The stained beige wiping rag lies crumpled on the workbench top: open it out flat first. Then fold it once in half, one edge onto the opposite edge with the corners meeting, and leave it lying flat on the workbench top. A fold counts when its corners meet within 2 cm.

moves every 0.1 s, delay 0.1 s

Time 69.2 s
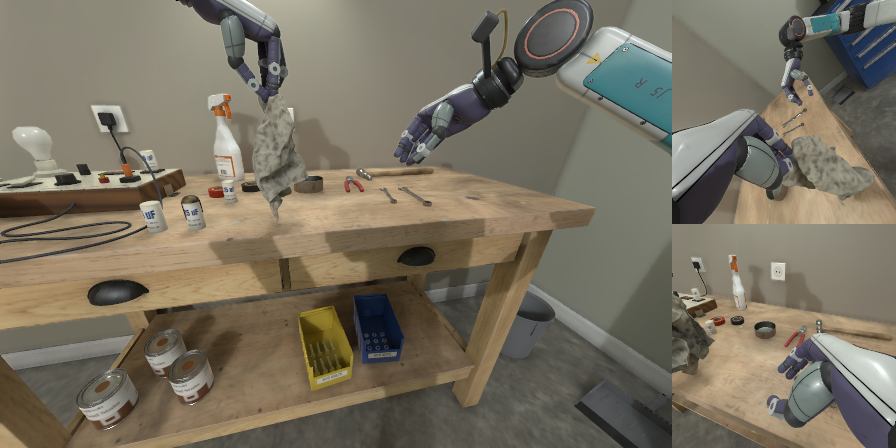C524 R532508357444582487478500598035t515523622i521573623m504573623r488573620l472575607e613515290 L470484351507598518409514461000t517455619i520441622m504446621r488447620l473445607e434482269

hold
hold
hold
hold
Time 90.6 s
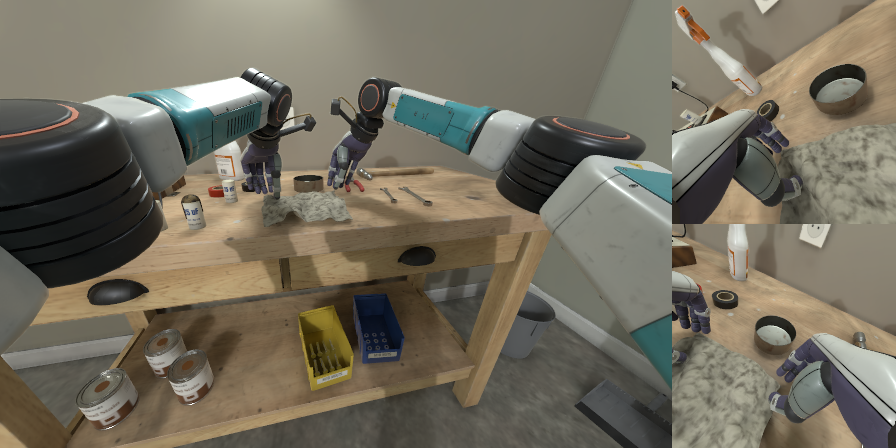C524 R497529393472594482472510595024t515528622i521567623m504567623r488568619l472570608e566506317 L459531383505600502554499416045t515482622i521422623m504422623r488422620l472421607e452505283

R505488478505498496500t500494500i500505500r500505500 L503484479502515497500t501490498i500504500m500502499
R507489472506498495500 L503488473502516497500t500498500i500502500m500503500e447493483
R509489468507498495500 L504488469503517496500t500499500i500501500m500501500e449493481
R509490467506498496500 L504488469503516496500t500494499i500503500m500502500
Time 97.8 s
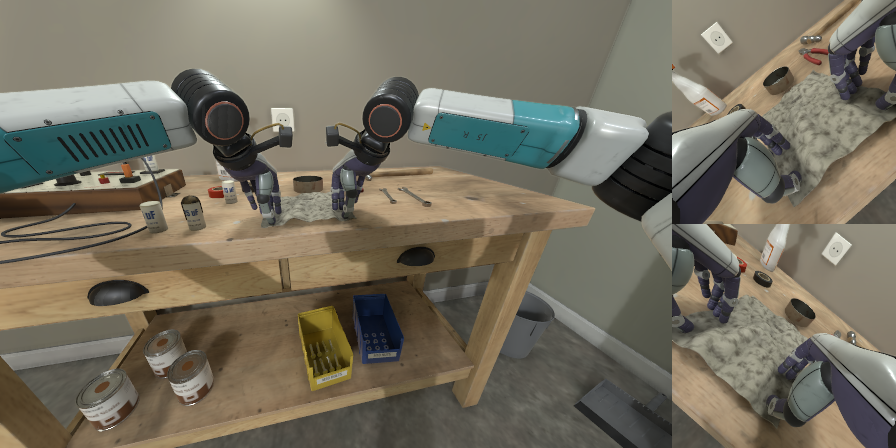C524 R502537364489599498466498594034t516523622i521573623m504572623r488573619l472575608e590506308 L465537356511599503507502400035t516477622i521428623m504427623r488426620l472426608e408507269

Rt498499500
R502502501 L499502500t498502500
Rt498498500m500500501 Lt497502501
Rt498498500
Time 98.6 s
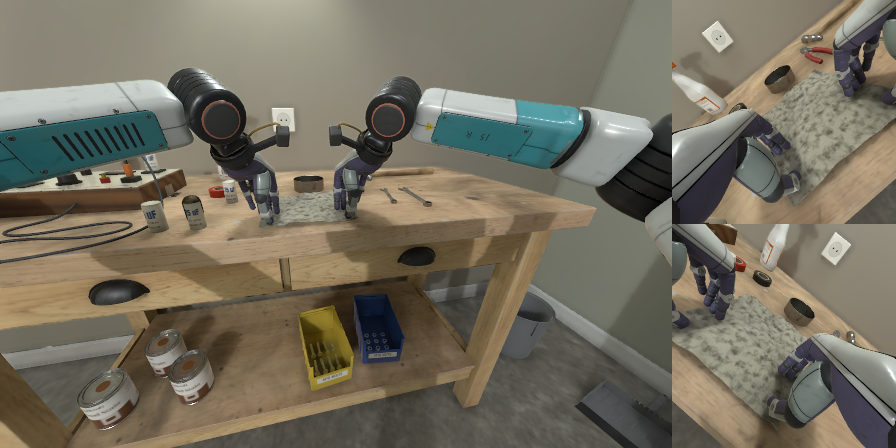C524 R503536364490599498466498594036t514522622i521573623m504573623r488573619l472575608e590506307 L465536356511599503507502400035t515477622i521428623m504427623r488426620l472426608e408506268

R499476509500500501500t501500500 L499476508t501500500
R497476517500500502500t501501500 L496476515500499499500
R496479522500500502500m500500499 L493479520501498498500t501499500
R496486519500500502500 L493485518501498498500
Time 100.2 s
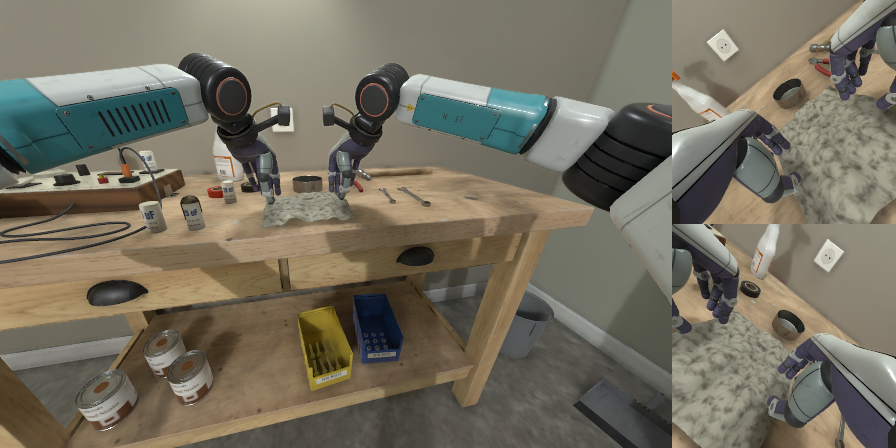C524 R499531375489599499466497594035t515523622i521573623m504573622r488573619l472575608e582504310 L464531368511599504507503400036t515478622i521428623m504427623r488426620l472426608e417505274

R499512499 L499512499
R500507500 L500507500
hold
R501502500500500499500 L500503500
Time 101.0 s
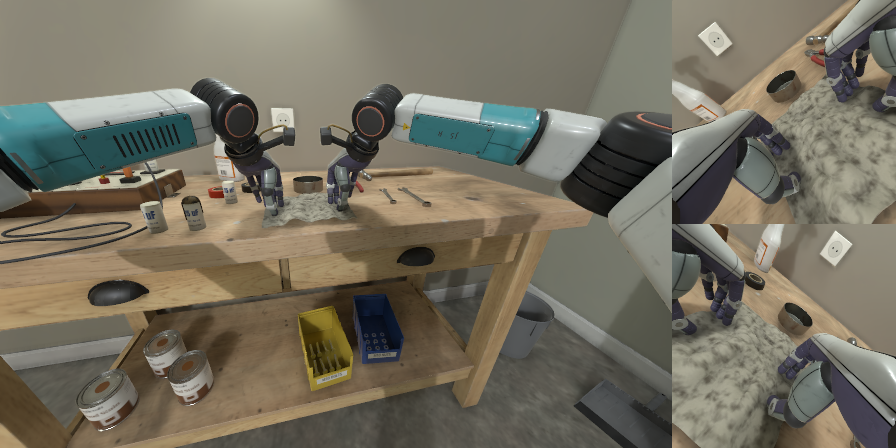C524 R499537375489599499466497594034t516523622i521572623m504573622r488572619l472574608e583506311 L464537368510599504507503400034t515477622i521429623m504428623r488427620l472426608e416507274

Rt499503500i500495500m500496500r500495500l500495500 Lt500496500i500507499m500504500r500506500l500505500
Rt499503500i500495500m500496500r500495500l500494500 Lt500496500i500507499m500504500r500506500l500506500
Ri500495500r500495500 Lt500496500m500504500r500506500
Rt499503500i500494499m500496500r500495500l500495500 Lt500496500m500504500r500506500l501505500
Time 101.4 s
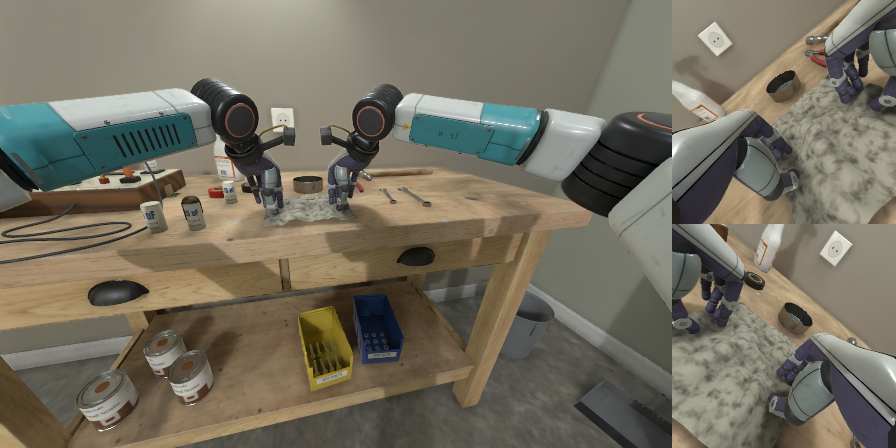C524 R499537375489599499466497594026t516526622i521566623m504568622r488566619l472567608e583506311 L464537368510599504507503400023t515473622i521438623m504433623r488436620l472433608e416507274

Rt500504500i500495499m500496500r500495500l500495500 Lt500496500i500502499m500504500r500506500l501505500
Ri500496499m500496500r500495500l500495500 Lt500496500i500504499m500504500r500506500l500505500
R500502500t500504501i500499500m500496501r500495500l501495500 L499502500t499496500i500502499m500504500r500506500l500506500
R501502500t500504500m500496500r500495500l501495500 L500502501t499495500i500498501m500504500r500506499l500506499
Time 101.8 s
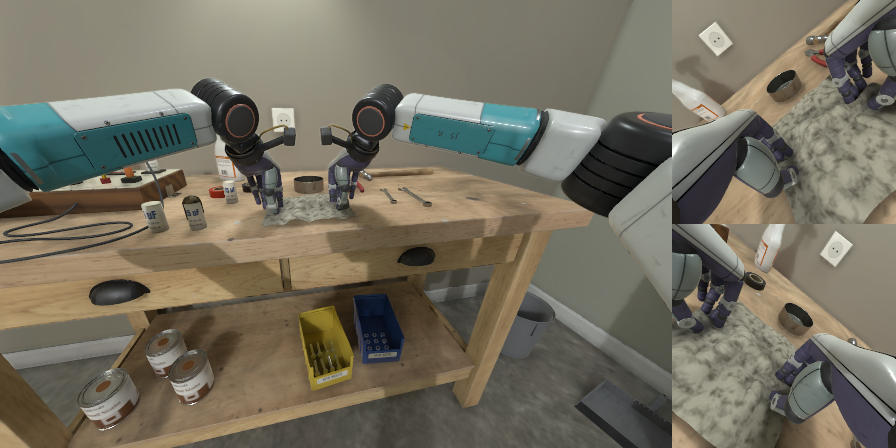C524 R499537375489599499466497594017t515530622i521560622m504563622r488559619l472561608e583506311 L464537368510599504507503400014t516469622i521442622m504438623r488443620l473439608e416507274

Rt500504500m500496500r500495500l500495499 Lt499495500m500504500r500506499l500505499
R501502501500500500500t500506500i500498500m500495500r500495500l500495499 Lt500495500m500504500r500506500l500504499
Ri500496499m500496500r500495500 Lt500495500i500501500m500504500l500501500
Rt500505500i500496499m500496500r500495500l500499500 Lt500495500i500504499m500504500l500499500
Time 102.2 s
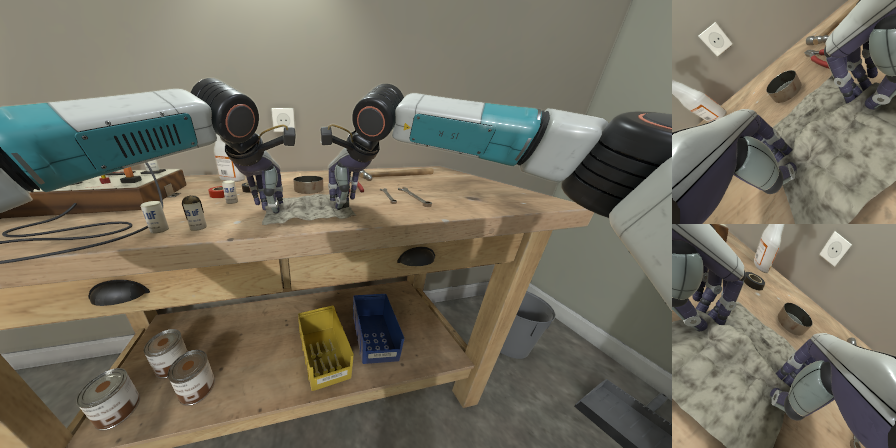C524 R499537375489599499466497594010t515534622i521559622m504558623r488553619l472555607e583506311 L464537368510599504507503400007t515463622i521440622m504443622r487450619l472445607e416507274

R500502499t500505500i500496499m500496500r500496500 Lt500495500i500505499m500504500l500499500
Rt500505500m500496500 Lt500495500m500504500
Rt500505500m500496500l500497499 Lt500495500m500504501
Rt500506500i500496499m500496500l500496499 Lt500494499i500504499m500504500l500499501
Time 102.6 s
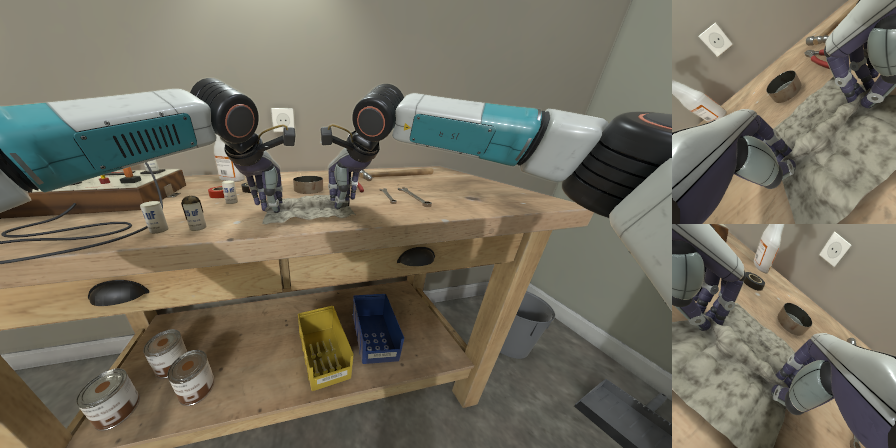C524 R499537375489599500466497594000t515539622i521555621m504553623r488548619l472554607e583506311 L464537368510599504507504400000t515459622i521444621m504447623r488452620l472445607e416507274

Rt500502499m500495500 Lt500499499m499500500
Li500505499m500500499
Ri500496498m500499499 Ll500503499
R500503500i500496499 Li500505499l500505499
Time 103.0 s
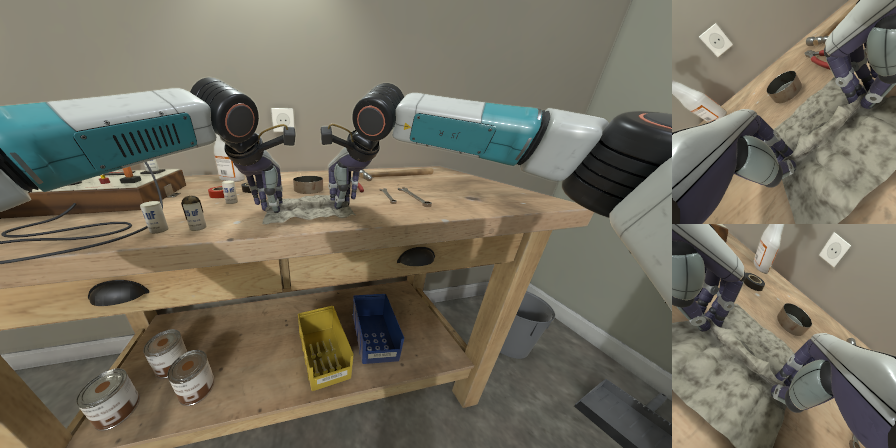C524 R499536375489599500466497594000t515538623i521554621m504550624r488548619l472550606e583505311 L464537368510599504507504400000t515460623i521445621m504448623r488452620l472444607e416507274

hold
Ri500499500 Li500505498l501500500
Rt500503499i500497499 Lt500493498i499503499m500501500l501501500
Rt500505499i500498500 Lt501488495i499506498m500503499l500502500
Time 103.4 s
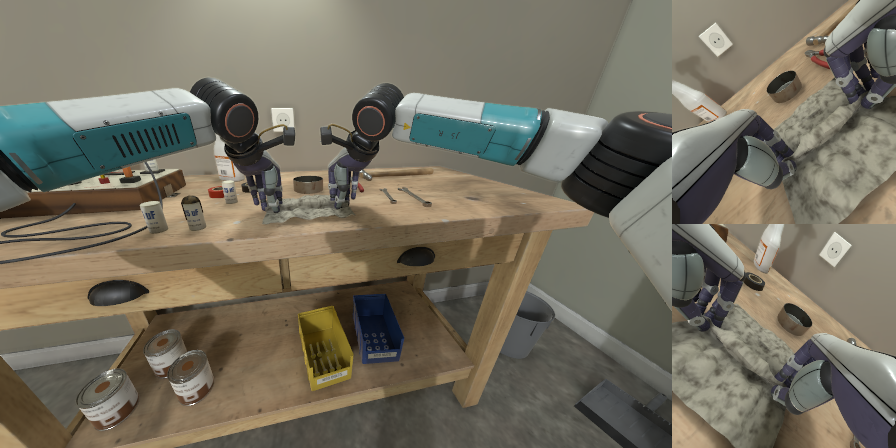C524 R499537375489599500466497594000t516538623i521553620m504551623r488548619l472550606e583505311 L464537368510599504507504400000t515460623i522446621m504447623r488452620l472448607e416507274

R501503500t500510496i499496498m500498499 L500503500t502484493i499508497m500504498
R500503500t501515494i499493497m500496498
Rt501516493i499492497 L499503500
hold
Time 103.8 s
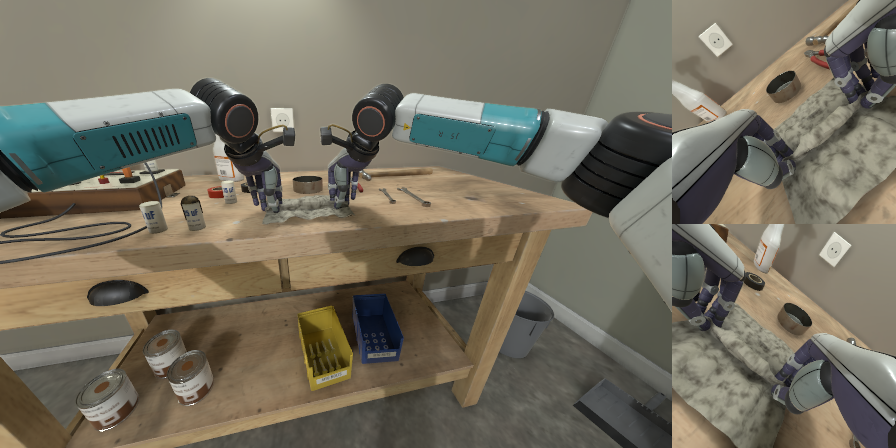C524 R498537375489599500466497594000t516539622i521553620m504551623r488548619l472550606e583506311 L464537368510599504507504400000t515459622i522446621m504448622r488452620l472450606e416507274

R500502500
hold
hold
R501497501501500501500 L500497501502500500500
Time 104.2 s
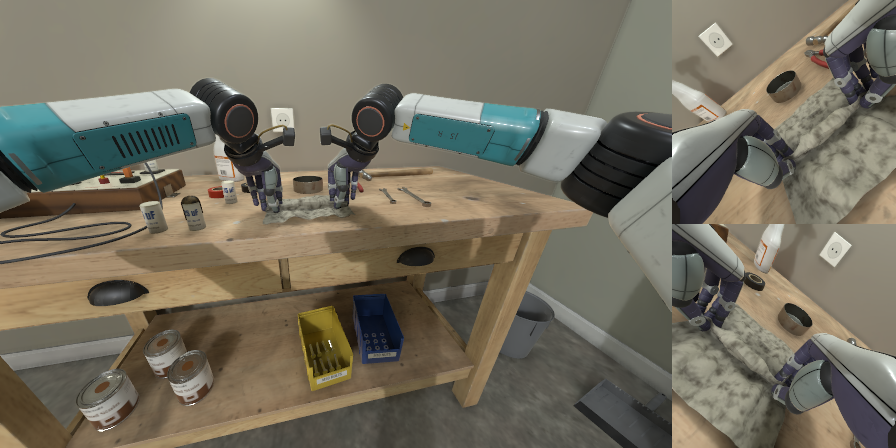C524 R498537375489599500466497594000t516539622i521553621m504551622r488548619l472550606e583506311 L464537368510599504507504400000t515459622i522446621m504448622r488452620l472450606e416507274

R501491502504500502500 L500491502504500500500
R500480503507499504500 L499480503508501499500
R500471503510498505500 L499472503511501499500
R500470506513498506500 L497470505514501499500
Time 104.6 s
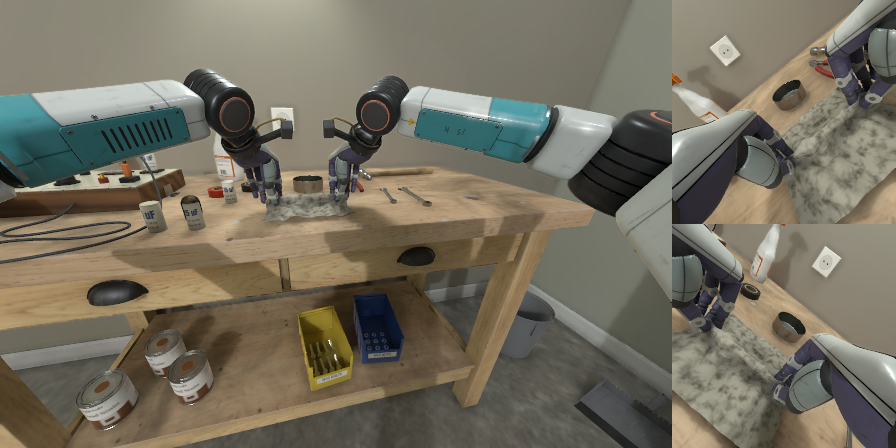C524 R498531376485599507465488593000t516540622i521553621m504550622r488548619l472550606e584505310 L464531369511599513506512401000t515459622i522446621m504448622r488452620l472450606e415507273

R499473509514498508500 L497472508516501499500e490494492
R499476511515498509500 L496476510517501498500e489497492
R499479513516498508500 L496479511518501498500
R498481514516498508500 L496480512518501499500
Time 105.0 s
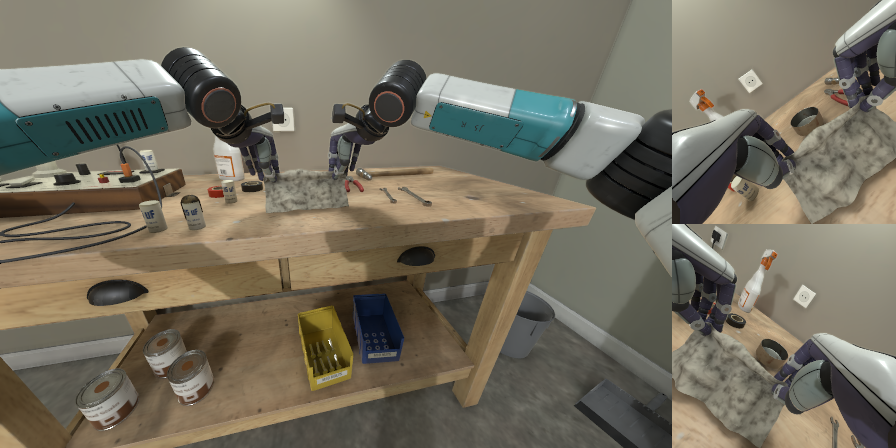C524 R497519381473593527465465587000t516540622i521553621m504550622r488548619l472550606e588505308 L463519374513593536505535407000t515459622i522445621m504448622r488452620l472450606e411504269

R498482512514498508500 L496482511516501499500
R499486508511498506500 L498486507512501499500
R500491506507499504500 L498492505508501499500
R502496503e504499497 L500496503504501500500
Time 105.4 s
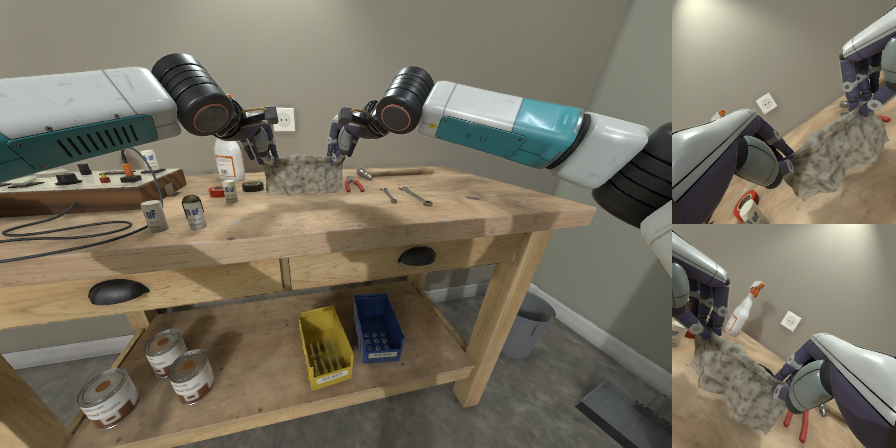C524 R496512387464583542467446577000t516540622i521553621m504550622r488548619l472550606e591508307 L462512379514583554504554416000t515459622i522445621m504448622r488452620l472450606e408506268

R502498501501500501500
L501499499501500500500
hold
hold
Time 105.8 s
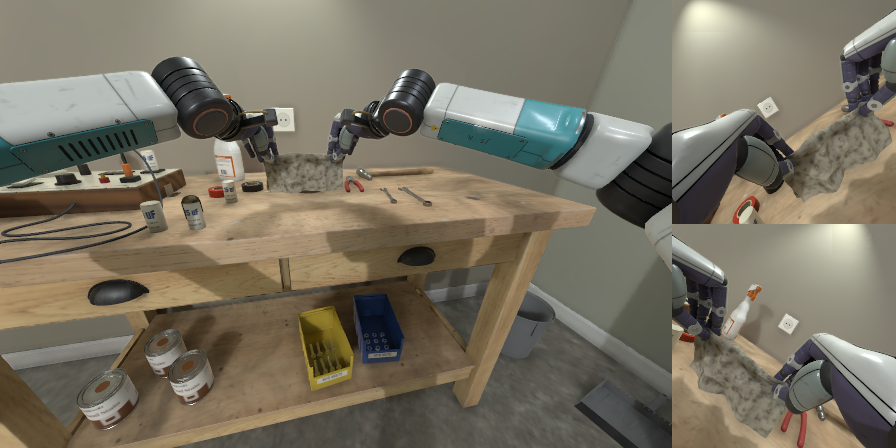C524 R497511387462582544468444576000t516540622i521553621m504550622r488548619l472550606e591508307 L462512380515581556504556417000t515459622i522445621m504448622r488452620l472450606e407507268

R499499499 L499499499
hold
R500500499
hold
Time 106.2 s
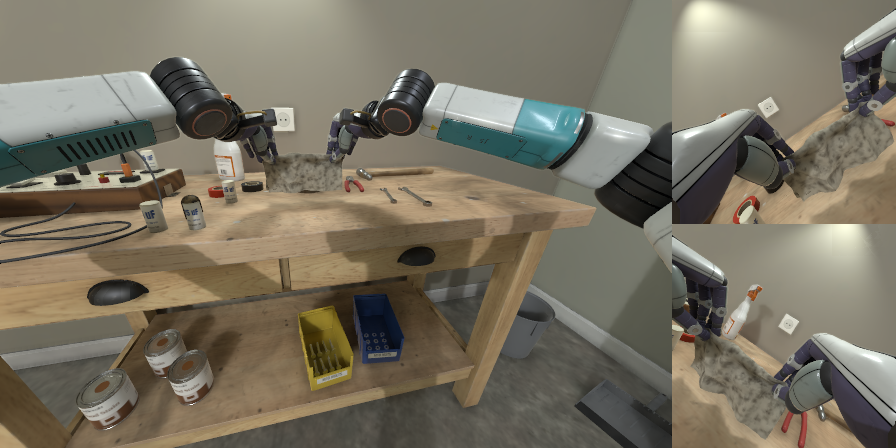C524 R496511387462582544468444576000t516540622i521553621m504550622r488548619l472550606e591508307 L461512379515581556504556417000t515459622i522445621m504448622r488452620l472450606e407507268

hold
hold
hold
hold
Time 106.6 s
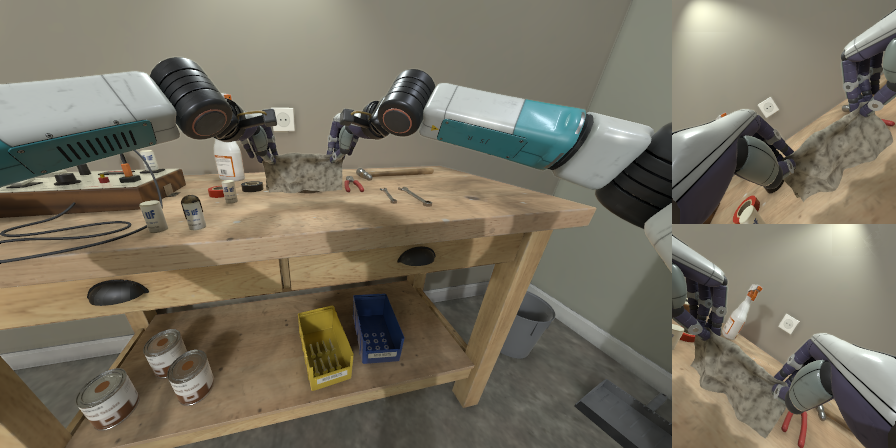C524 R496512387462582544468444576000t516540622i521553621m504550622r488548619l472550606e591508307 L461512379515581556504556417000t516459622i522445621m504448622r488452620l472450606e407507268

hold
hold
hold
hold
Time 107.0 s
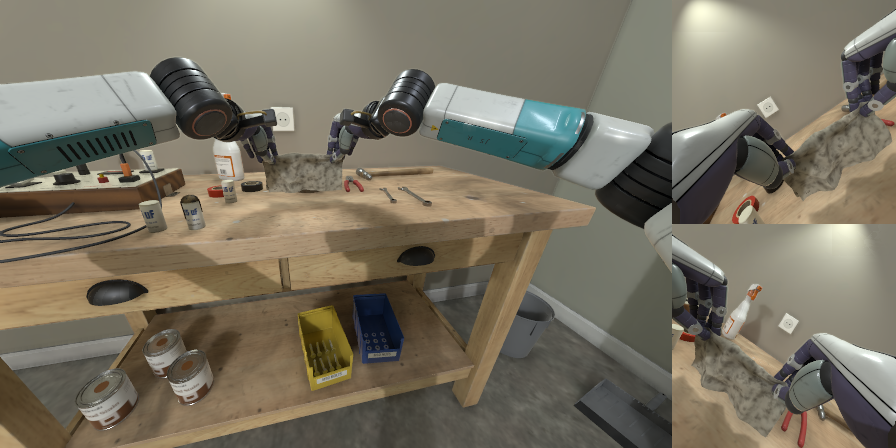C524 R496512387462582544468444576000t516540622i521553621m504550622r488548619l472550606e591508307 L461512379515581556504556417000t516459622i522445621m504448622r488452620l472450606e407507268

R500499500 L500500500
R499499500 L499500500
R499499500
hold
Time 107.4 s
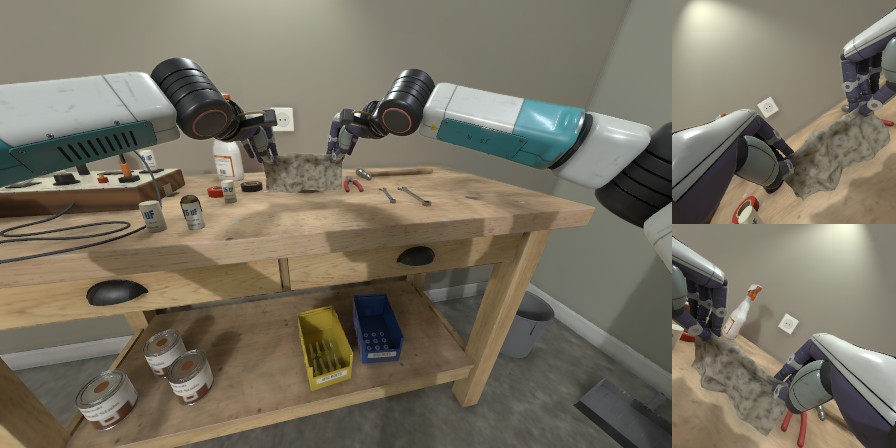C524 R496511387462582544467444576000t516540622i521553621m504550622r488548619l472550606e591508307 L461512380514581556504556417000t515459622i522445621m504448622r488452620l472450606e407507268

L500499499
hold
hold
hold
hold
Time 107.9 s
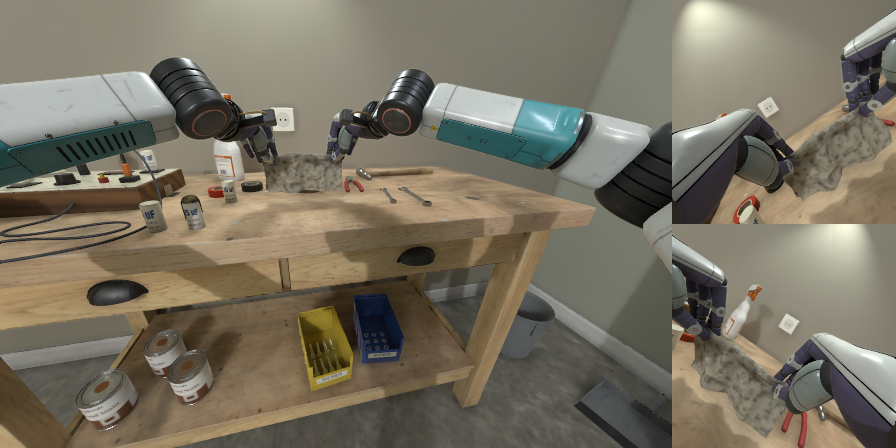C524 R496512387462582544467444576000t516540622i521553621m504550622r488548619l472550606e591508307 L461512379515581556504556417000t515459622i522445621m504448622r488452620l472450606e407507268

R502503495502499501500 L501503495502500500500
R504507490504498502500 L502507490504500500500
R505513483507496503500 L504513483507500500500
R506518477509494504500 L504518477509500500500e480518489
